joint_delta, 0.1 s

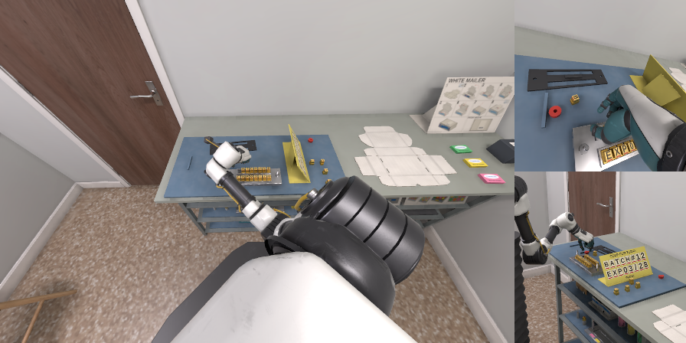R joints 11 6 96 -27 -85 80, 475 -359 933, 25 6 -97, 21 -98 -1, 14, tips 15 26 124, 15 67 125, 6 44 73, -10 41 65, -22 40 58. Torso joints 453. Base. Head -46 53. Camera 42 -57 1548, 42 -43 -80, -72 -70 0

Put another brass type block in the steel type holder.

R620472315412462708499t500500500i499500500m500500502r500499500l501500501 B500500500
